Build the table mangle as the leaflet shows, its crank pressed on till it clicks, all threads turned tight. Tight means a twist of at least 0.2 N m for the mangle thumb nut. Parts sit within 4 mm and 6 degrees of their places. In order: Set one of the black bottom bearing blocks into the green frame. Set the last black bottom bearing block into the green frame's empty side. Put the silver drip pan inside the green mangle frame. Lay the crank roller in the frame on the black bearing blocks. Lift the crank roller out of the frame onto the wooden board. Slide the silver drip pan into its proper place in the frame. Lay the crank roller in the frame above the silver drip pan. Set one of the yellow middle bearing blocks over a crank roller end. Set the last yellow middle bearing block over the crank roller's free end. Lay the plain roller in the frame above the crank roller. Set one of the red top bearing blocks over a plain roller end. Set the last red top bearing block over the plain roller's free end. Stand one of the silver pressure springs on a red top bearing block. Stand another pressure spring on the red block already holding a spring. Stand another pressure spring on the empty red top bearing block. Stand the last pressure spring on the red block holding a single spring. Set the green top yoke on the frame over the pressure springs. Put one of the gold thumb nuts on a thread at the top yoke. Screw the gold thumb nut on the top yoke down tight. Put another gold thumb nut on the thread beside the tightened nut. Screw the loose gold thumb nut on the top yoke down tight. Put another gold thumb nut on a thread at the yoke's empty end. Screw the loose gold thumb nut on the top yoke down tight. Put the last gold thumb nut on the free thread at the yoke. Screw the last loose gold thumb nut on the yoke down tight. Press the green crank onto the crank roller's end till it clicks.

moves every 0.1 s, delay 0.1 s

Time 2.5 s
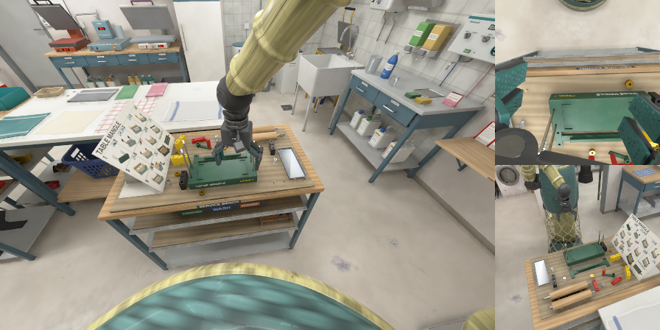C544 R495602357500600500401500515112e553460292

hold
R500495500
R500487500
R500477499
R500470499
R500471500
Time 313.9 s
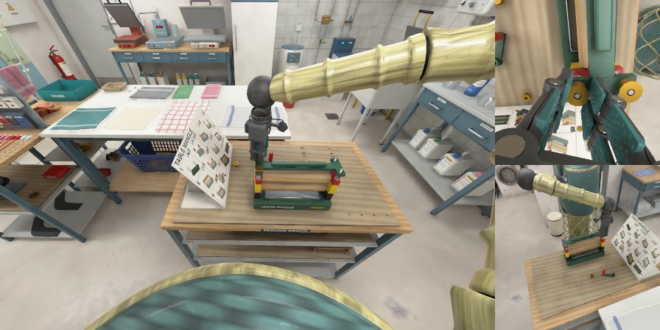C544 R511609376500600500456500410022e617513330

R499499500501555500500e487477492
R498499500500556500500
R498499500500556501500e483475491
R498499500500556501500e482474489
R498499500500556500500e480474489
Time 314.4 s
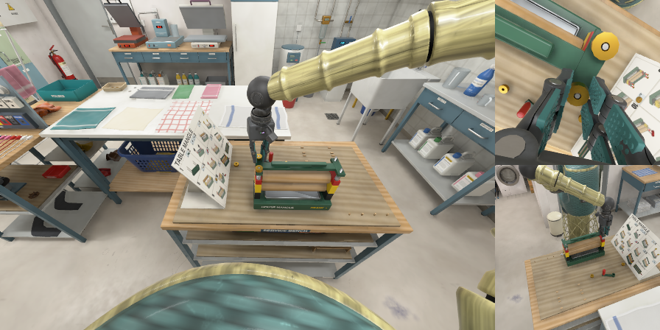C544 R512609376500600500400500492022e609501325

R498499500500551500500
R498499500501541500500e482480491
R498499500501533500500
R498499500500529501500
R498499500500529501500
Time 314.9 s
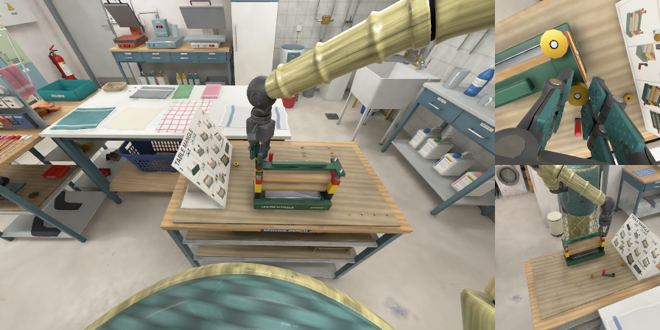C544 R512609376500600501425500566022e599489320

R498499500500529500500e484486493
R498499500500529500500
R498499500500529500500
R498499500500529500500e482487492
R498499500500529500500
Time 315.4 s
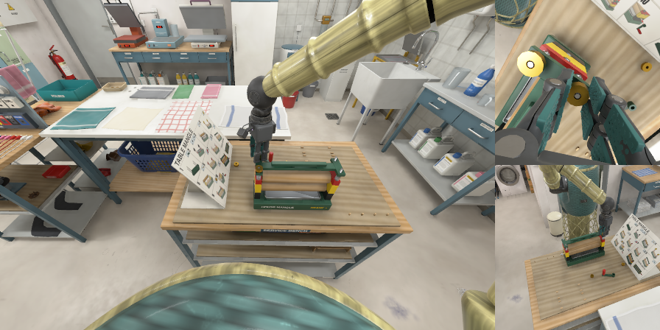C544 R512609376500600500470500595022e590481316

R498499500500529501500
R498499500500529501500e480487492
R498499500500526500500
R498499500500519500500e487493495
R499500500500495500500
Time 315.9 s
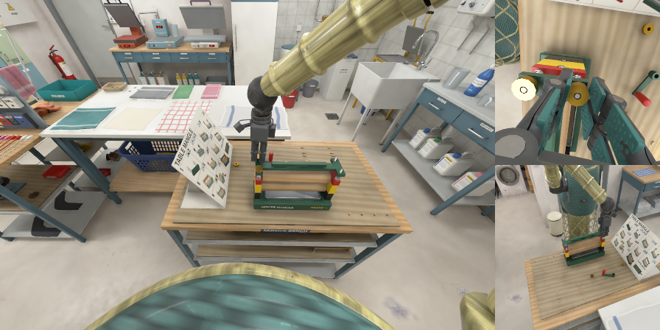C544 R512609376500600500519500598022e580475311

hold
hold
hold
hold
R499500500500500500524
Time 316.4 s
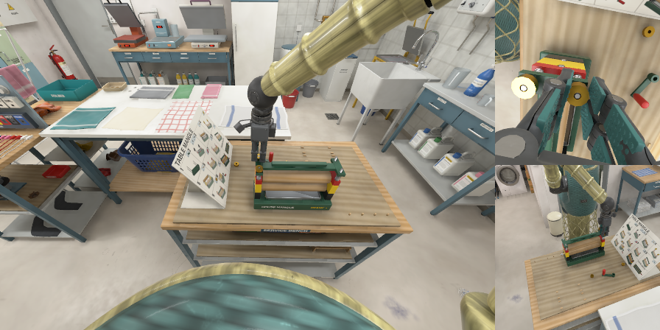C544 R512609376500600500512500599022e581476312

hold
hold
hold
hold
hold
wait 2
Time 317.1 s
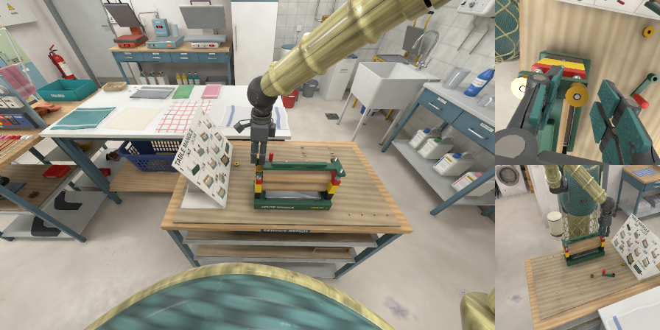C544 R512609376500600500512500599046e581475312

R500488500500499500500
R501478502500495500500
R510476511500481500500e527506499
R520483522500466500500e543520510
R529500532500456500500e548534520
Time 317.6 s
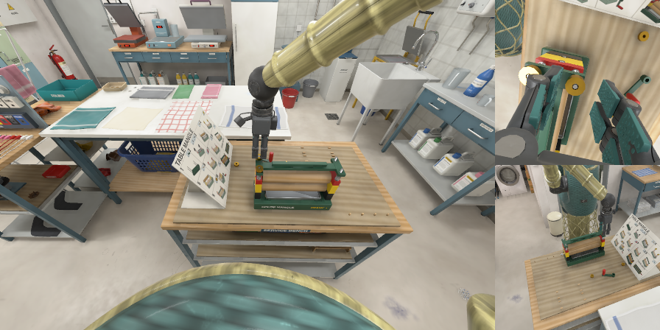C544 R514602378500600500499500600046e587475311

R534516537500451500500e546544526
R534525537500449500500e542549527
R532528536500450500500e536548525
R531532534501452499500e530548523
R530536533501455499500e525546520
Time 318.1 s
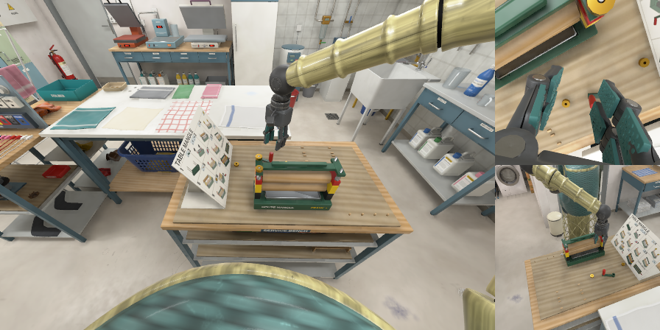C544 R529609397499600499422500563046e609498323

R528539531501458500500e520545519
R526541529501460500500e517544517
R525542528501460500500e514544516
R524542527501461500500e510542515
R520540523501467499500e507537513
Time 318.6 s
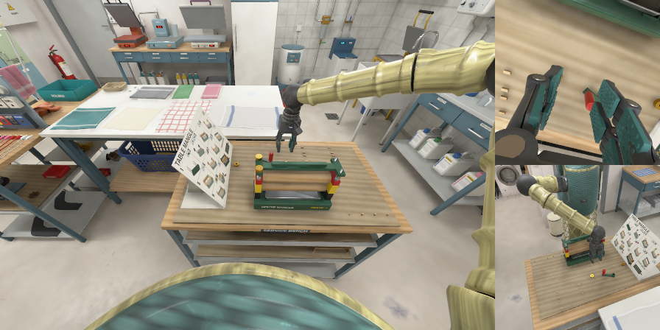C544 R544630414500600500401500489046e620523333

R515538517501475499500e504532511
R508531509501484500500
R503524504501491500500
R500512501501496500500
hold
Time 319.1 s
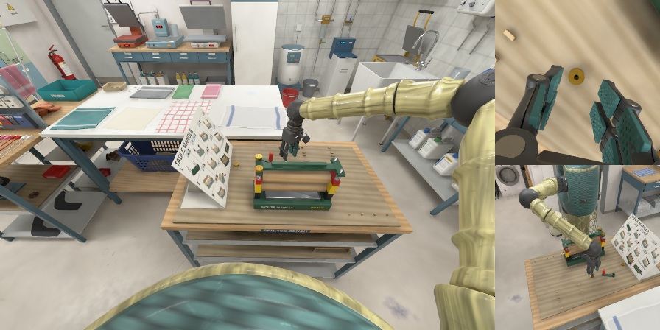C544 R551648422500600500414500450046e622538338

hold
R500508499500500500503
R501517499500500500503
R501524500e499514505
R501525500500501499500e498516506
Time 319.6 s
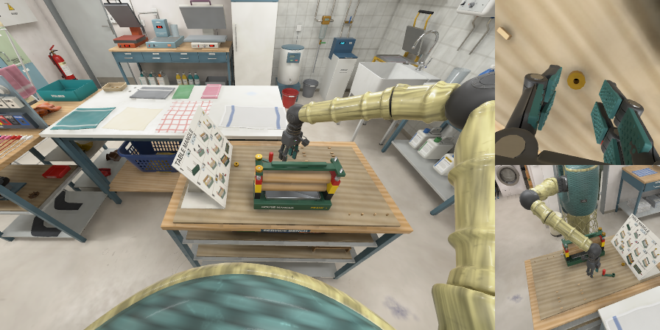C544 R551653421500600500414500448049e621540339

R500522499
R500516499
R499508500
hold
hold
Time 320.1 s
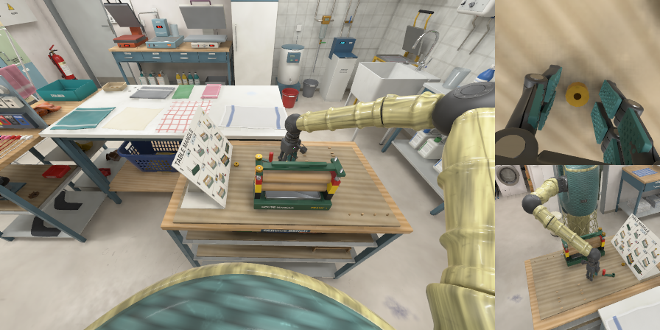C544 R551662421501600500414501449049e620545341

R500500499
R500500499500500500469
hold
hold
hold
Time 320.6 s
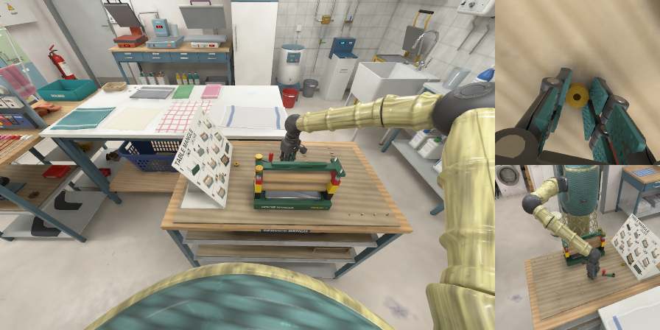C544 R551663421501600500414501449023e620545341

hold
hold
R499489500
R500478499500498500500
R502465496500491500500e509484490
R505457492500482500500e516483485
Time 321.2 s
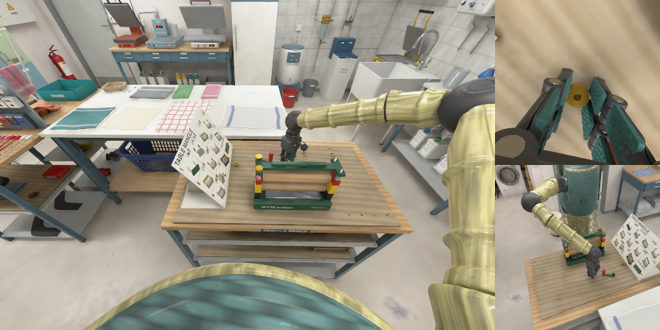C544 R551657421501600500415501447023e621542340

R511456485500469500500e523481479
R516460477499459500500e529485475
R518464473499454500500e532488472
R519466473499452500500e532492472
R520466473499452500500e531493471
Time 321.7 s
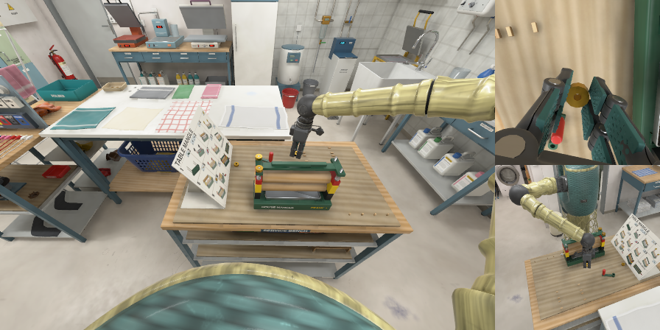C544 R559635411500600501467501406023e634534329

R519466472499452500500e530494470
R519466472499452500500e528496470
R519466473500452499500e527498470
R519467473500452499500e526498469
R519466472499452500500e524498469
